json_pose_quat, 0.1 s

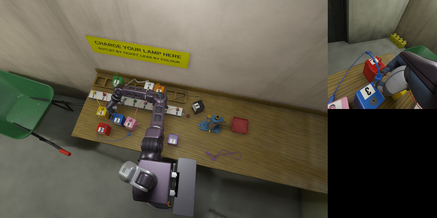R 392 -398 213, -14 31 -94, 91 41 0, 2, tips 15 29 104, 13 50 105, 5 37 53, -9 36 47, -18 35 43. Base. Camera -21 -8 1387, 6 -37 -93, -99 -13 -1
{"arm": {"position": [0.392, -0.398, 0.213], "rotation": [0.148, -0.535, -0.826, -0.095], "gripper": 0.002, "thumb": [0.015, 0.029, 0.104], "index": [0.013, 0.050, 0.105], "middle": [0.005, 0.037, 0.053], "ring": [-0.009, 0.036, 0.047], "little": [-0.018, 0.035, 0.043]}, "base": [0.000, 0.000, 0.000]}

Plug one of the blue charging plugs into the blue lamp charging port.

{"arm": {"position": [0.393, -0.414, 0.212], "rotation": [0.187, -0.581, -0.780, -0.139], "gripper": 0.000, "thumb": [0.015, 0.048, 0.096], "index": [0.017, 0.030, 0.097], "little": [-0.018, 0.034, 0.043]}}
